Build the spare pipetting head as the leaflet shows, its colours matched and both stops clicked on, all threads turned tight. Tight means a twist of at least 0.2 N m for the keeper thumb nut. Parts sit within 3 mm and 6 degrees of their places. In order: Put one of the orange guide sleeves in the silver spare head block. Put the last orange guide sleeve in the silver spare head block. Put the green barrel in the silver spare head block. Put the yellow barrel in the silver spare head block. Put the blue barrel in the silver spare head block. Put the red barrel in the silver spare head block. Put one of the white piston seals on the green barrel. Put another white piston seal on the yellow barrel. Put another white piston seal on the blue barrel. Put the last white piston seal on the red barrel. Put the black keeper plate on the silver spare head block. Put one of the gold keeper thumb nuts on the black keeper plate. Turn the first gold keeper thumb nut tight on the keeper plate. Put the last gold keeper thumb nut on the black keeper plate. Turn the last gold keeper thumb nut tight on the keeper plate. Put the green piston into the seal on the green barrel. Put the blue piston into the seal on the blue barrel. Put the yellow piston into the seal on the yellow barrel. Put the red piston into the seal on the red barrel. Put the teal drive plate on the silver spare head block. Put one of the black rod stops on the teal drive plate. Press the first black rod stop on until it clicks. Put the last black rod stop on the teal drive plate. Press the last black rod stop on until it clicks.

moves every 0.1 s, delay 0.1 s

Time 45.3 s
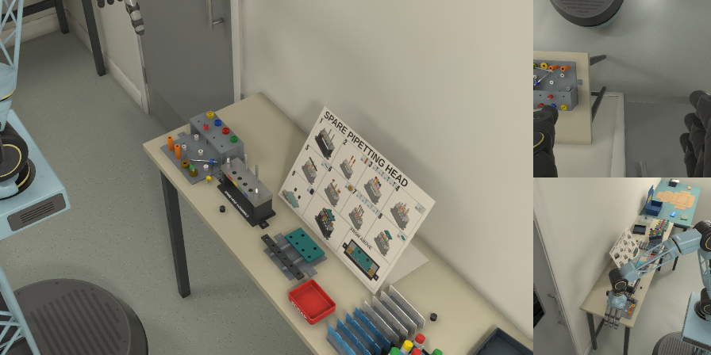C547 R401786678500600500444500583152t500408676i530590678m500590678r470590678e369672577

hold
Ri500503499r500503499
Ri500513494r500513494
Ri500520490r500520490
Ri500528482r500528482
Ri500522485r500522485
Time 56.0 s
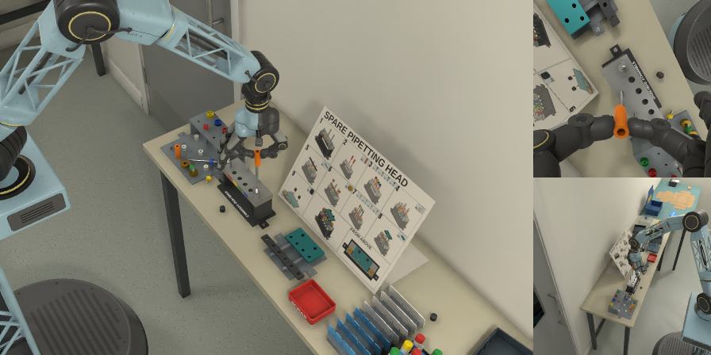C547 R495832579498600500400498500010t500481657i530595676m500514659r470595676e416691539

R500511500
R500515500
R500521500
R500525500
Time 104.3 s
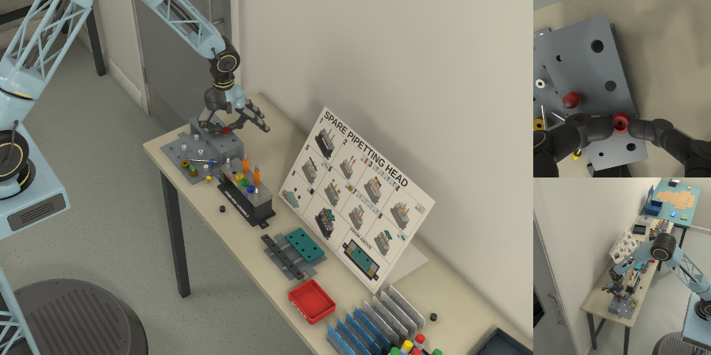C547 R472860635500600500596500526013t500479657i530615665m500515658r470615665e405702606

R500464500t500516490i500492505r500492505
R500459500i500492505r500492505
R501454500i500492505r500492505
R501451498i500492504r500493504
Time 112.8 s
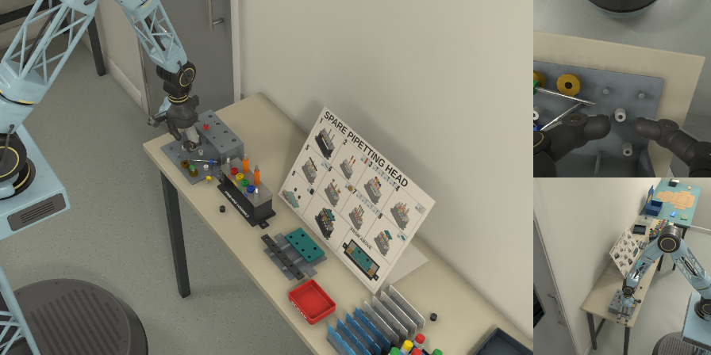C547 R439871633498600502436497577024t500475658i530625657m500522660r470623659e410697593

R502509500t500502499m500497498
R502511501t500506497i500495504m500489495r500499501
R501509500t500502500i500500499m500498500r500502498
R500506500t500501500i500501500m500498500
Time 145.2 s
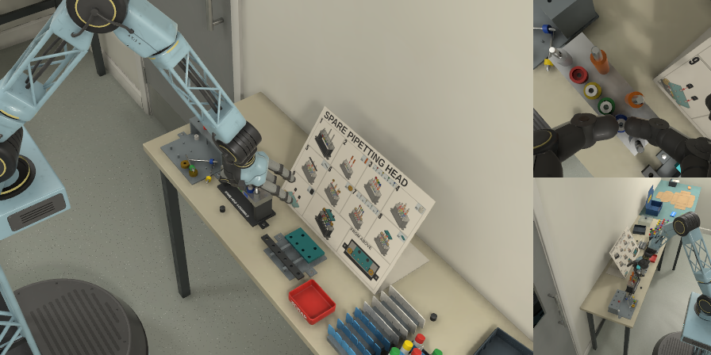C547 R491853572509593537598498483006t500484658i530605671m500513660r470606671e419694553

R500499500t500502499i500496502m500496498r500496502
Ri500500499r500499500
Ri500504497r500503498
Ri500503498m500498499r500502499
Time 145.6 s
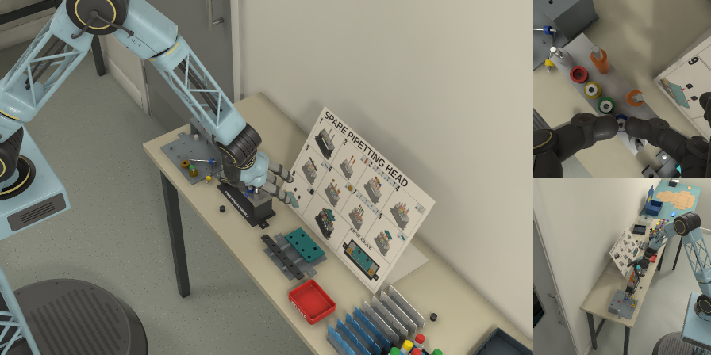C547 R491853572509592537598498483006t500484658i530600673m500513660r470601673e420694551

Rt500501500i500499501m500499500r500500501
Rt500499500m500501500r500498501
Ri500497502
Rt500498500m500502500
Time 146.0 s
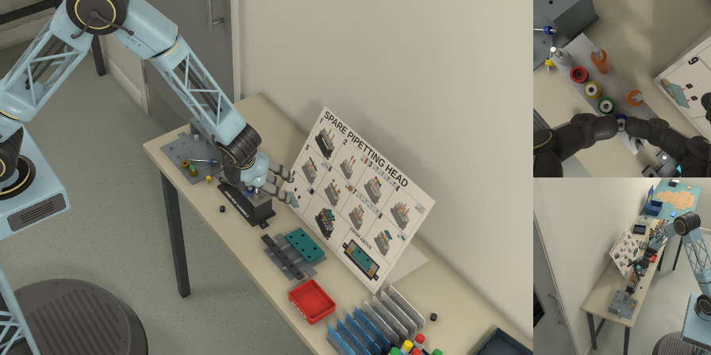C547 R491853572509592537598498483006t500484658i530601673m500513661r470602673e420694551

Rt500496500i500509495m500505500r500510494
Rt500497500i500516490r500515491
Ri500518488r500516489
Ri500515489r500514490
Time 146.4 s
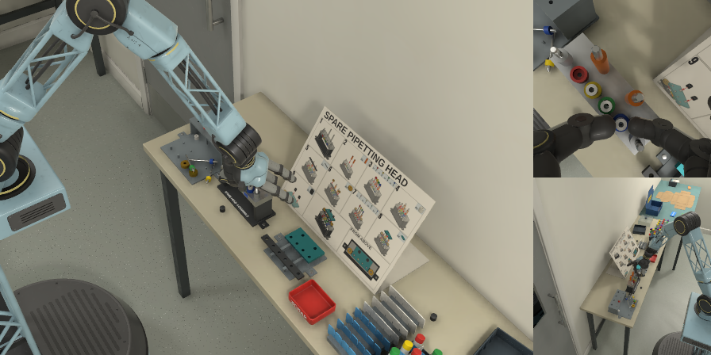C547 R491853572509592537598498483013t500481658i530611668m500517660r470611667e420694551

Ri500510492r500510492
R500497501i500506495r500507494
R500489501
R499478501i500502498r500502498
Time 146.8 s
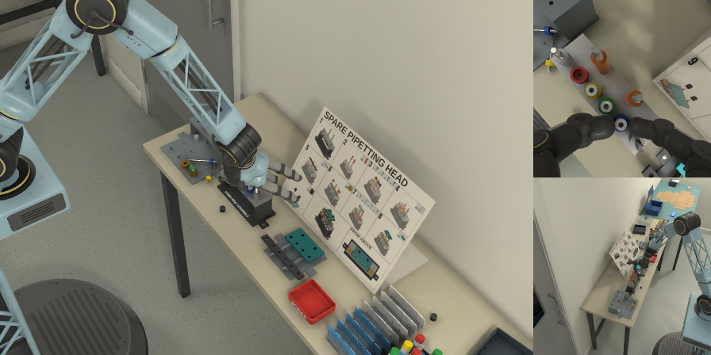C547 R491852572509592537598498483014t500480658i530623658m500518661r470623658e419693551

R495463504
R488456509501499500500
R478457518505498500500
R469467525509497500500
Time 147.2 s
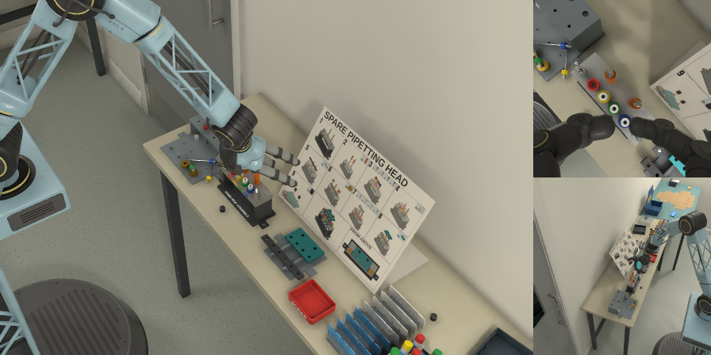C547 R488837575509592538599497483015t500480658i530624657m500518661r470624657e410687553

R462481532512496501500e476485494
R458492535512495501500
R455499537513495501500
R456501536513496500500
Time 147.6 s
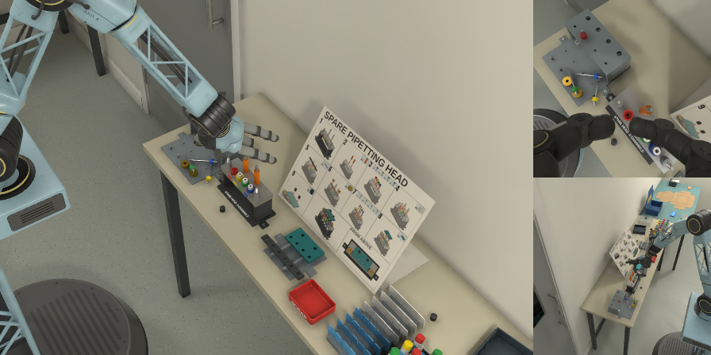C547 R473830588507585552599499489015t500480658i530624657m500518661r470624657e399680551

R456501536513496500500
R456502537512496501500
R456502537512496501500
R455501536513496501500
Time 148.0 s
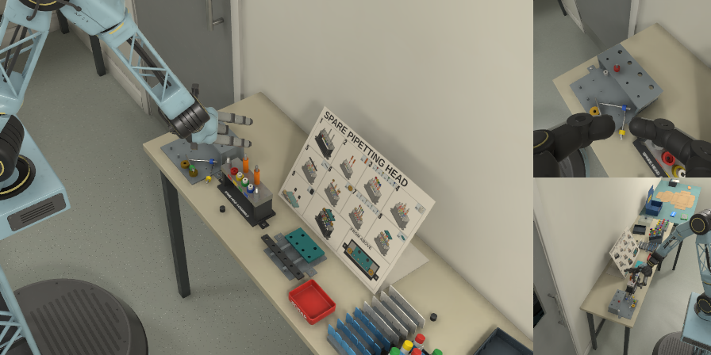C547 R456831603504576565600501494015t500480658i530624657m500518661r470624657e396678549

R455501536513495501500
R456502536513495501500
R456502537513496500500
R456503537513496500500
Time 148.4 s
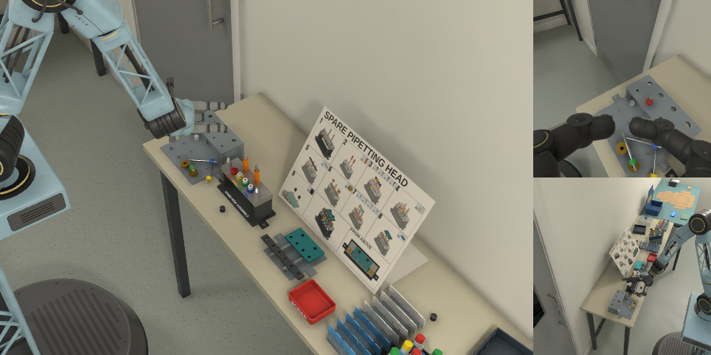C547 R438831619499564577600501500015t500480658i530624657m500518661r470624657e398679549

R456504537513496501500
R459509536513495501500e533521516
R471510526510496501500e530521518
R486507513
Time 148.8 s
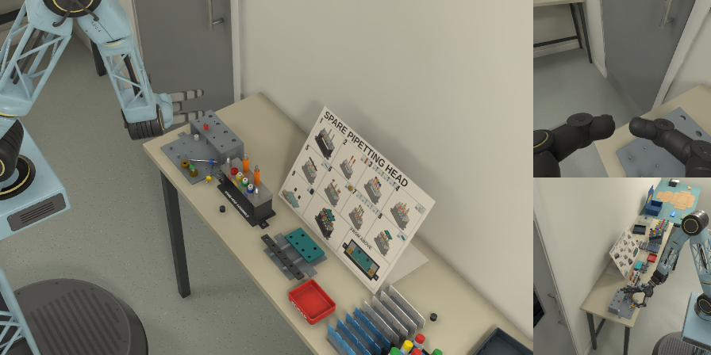C547 R422832633495550586600500506015t500480658i530624657m500518661r470624657e406684553

R497502502
hold
hold
hold
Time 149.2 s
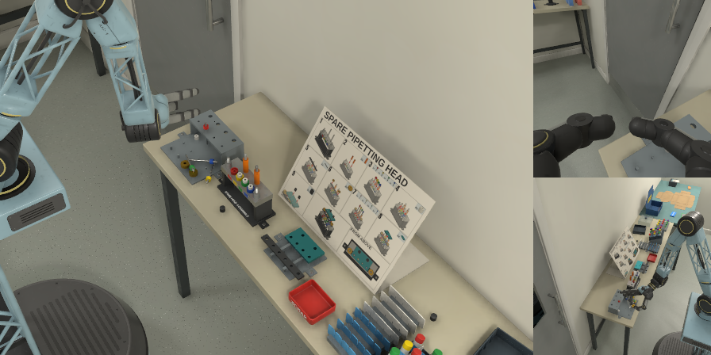C547 R420834635494548588600501507015t500480658i530624657m500518661r470624657e411687556

hold
R500499497501497500500
R499499494501493500500
R500499491502488500500
R499499491502484500500
